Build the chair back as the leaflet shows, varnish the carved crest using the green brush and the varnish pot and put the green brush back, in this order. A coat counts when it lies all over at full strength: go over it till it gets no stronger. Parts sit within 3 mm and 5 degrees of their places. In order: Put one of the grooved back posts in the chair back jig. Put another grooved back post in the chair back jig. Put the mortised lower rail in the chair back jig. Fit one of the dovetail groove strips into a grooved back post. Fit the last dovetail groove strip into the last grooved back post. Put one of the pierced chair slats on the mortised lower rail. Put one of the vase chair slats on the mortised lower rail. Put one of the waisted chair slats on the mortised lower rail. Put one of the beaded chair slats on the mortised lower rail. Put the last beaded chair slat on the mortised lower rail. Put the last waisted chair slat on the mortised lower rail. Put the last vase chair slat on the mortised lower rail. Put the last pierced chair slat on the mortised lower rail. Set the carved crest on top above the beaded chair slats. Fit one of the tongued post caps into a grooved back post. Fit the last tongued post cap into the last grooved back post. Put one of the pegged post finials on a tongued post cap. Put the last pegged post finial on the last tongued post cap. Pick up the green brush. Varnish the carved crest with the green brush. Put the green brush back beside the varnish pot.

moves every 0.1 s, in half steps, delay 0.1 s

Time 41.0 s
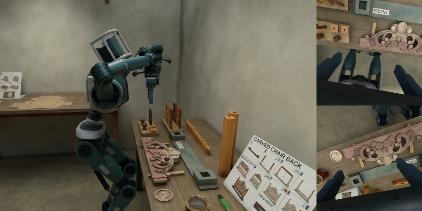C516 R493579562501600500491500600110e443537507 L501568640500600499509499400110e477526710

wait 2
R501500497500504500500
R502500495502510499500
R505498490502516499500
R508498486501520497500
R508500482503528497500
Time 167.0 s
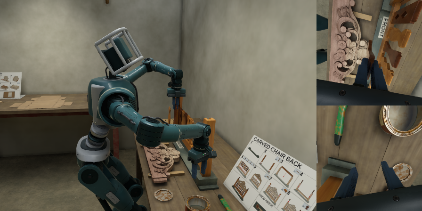C516 R551647489500600500423500437050e497576440 L533605609500600500598500518009e486543671

L537508380e566496399
L550512386e560506395
L563514396
L578516418
L583520442
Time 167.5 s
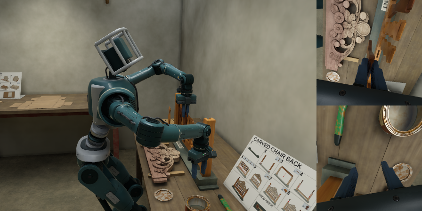C516 R551647489501600500423500437050e496576440 L546608579500600500598500518009e504543644

L565522468
L541520488
L519510499
L507504502
hold
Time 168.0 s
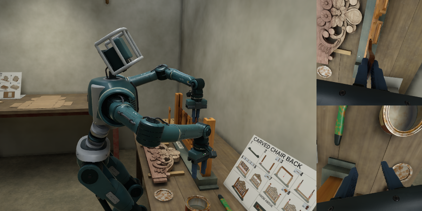C516 R551647489501600500423500437050e496576440 L558612573500600500598500518009e510550630

hold
L501506504
L502510506
L501514504
L501516502
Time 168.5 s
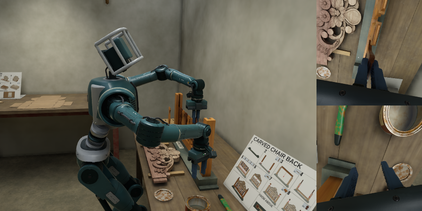C516 R551647489501600500423500437050e496576440 L558613573500600500598500518009e510550631

L500522500
L500526500
L500524500
L502518499
L502510499
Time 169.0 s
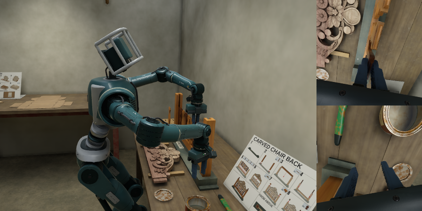C516 R551647489501600500423500437050e496576440 L558619573500600499598500519009e511553631

hold
hold
L501506502500500500517
hold
L500502500
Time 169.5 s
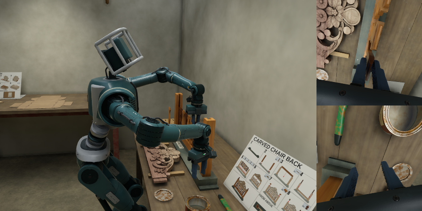C516 R551647489501600500423500437050e496576440 L558620574500600500598500519019e511554631

hold
L500490500
L500478500
L500462500
L500448500
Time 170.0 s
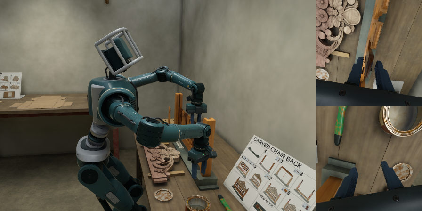C516 R551647489501600500423500437050e496576440 L558617574500600500598500519026e511553631

L497448508500500500504
L490460523497500499500
L478474547
L465480576496500500500e467474586
L454482597494500500500
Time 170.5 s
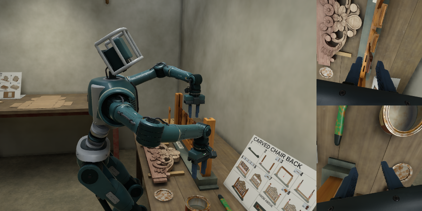C516 R551647489500600500423500437050e496576440 L555606581501600498598499518030e508547637

L448486608494500500500
L448490608494500500500
L447494611494500500500
L447496613496500500500
L448498615496500500500e413516590
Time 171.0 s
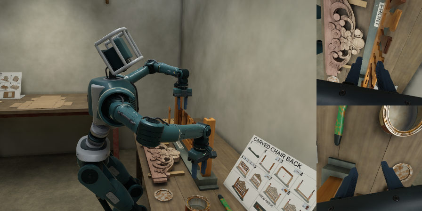C516 R551647489500600500423501437050e496576440 L541603610502600492598499519030e491545667

L450502614496500501500e409522581
L453504615496500501500e408532572
L458506617496500501500e408538562
L463510620496500500500e410540550
L467514620496500500500
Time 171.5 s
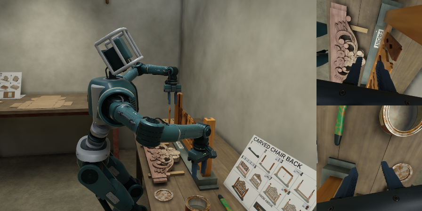C516 R551647489500600500423500437050e496576440 L527604641503599487598499519030e466553689

L473516618496502500500
L479520622496500501500
L487522621496500501500
L495526620496500500500
L503532617494500500500
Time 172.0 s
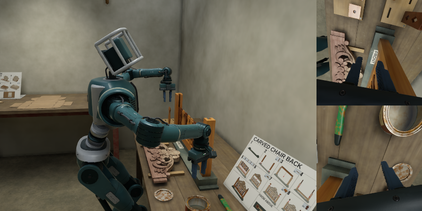C516 R551647489501600500423501437050e496577440 L521609674504598482598500518030e447564696

L512536618494500500500e500504500
L519542615495500498500e521500498
L526546606495500498500e538496494
L532550593e557504491
L529544568499500498500e552506490
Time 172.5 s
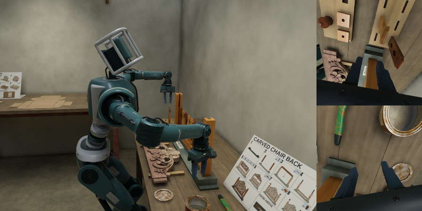C516 R551647489501600500423500437050e496576440 L524621705505597475598500519030e449566696

L520538540
L511524517
L507510506500500500500
L503502501
hold
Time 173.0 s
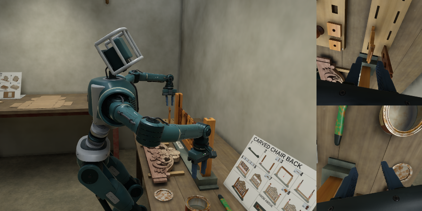C516 R551647489501600500423500437050e496576440 L528627713505596474598500518030e457568695

hold
L502508499
L500520500
L501536502
L501544502
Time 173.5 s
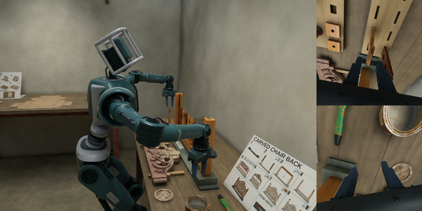C516 R551647489501600500423500437050e496576440 L528630713505597474598500518030e458568695

L500540500502500499500
L500528500502500499470
L500514500
hold
hold
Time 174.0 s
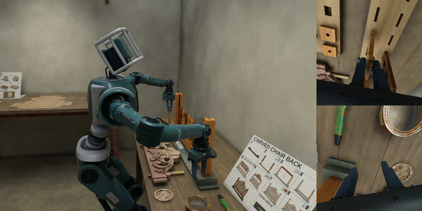C516 R551647489501600500423500437050e497576440 L528638713505597475598499518011e459571695

hold
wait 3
L500496500
L500486500
L500472500
L500456500
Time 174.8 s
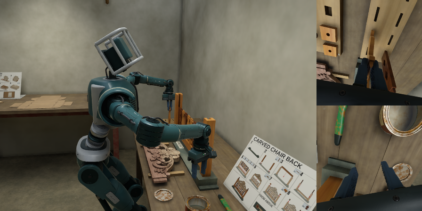C516 R551647489501600500423500437050e497576440 L528637713505597475598499518009e458571695

L497446493
L493440471
L486436443
L484436416
L484442399
